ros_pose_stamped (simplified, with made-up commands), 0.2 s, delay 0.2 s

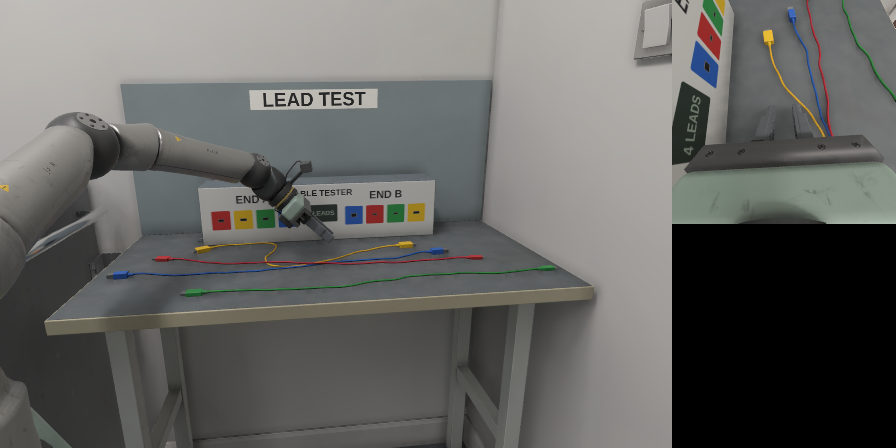R 763 146 47, 47 -55 -69, -75 -66 1, 24. Camera 13 -432 334, 78 57 -27, 59 -81 -2
pose: {position: {x: 0.7626, y: 0.1463, z: 0.0470}, orientation: {x: 0.838, y: -0.380, z: 0.355, w: 0.164}}
gripper: {position: 0.0235}

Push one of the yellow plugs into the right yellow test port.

pose: {position: {x: 0.8290, y: 0.0881, z: 0.0579}, orientation: {x: 0.847, y: -0.327, z: 0.390, w: 0.151}}
gripper: {position: 0.0360}
